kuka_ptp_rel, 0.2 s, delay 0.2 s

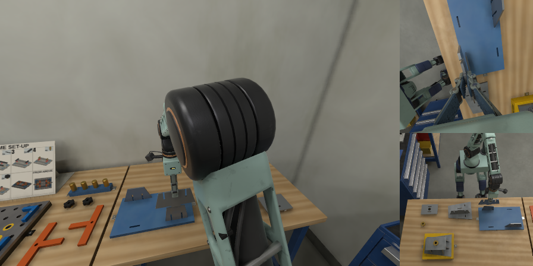R joints -33 16 -25 102 8 64 -82, 471 100 1042, -1 0 -100, 100 -3 -1, 5. Torso joints 340. Base. Camera 10 112 1510, 88 -23 -41, -25 -97 0

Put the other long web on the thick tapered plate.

PTP_REL {A1 5.56, A2 -0.55, A3 -1.53, A4 1.78, A5 -0.11, A6 -1.09, A7 -7.54}
GRIP(0.0)
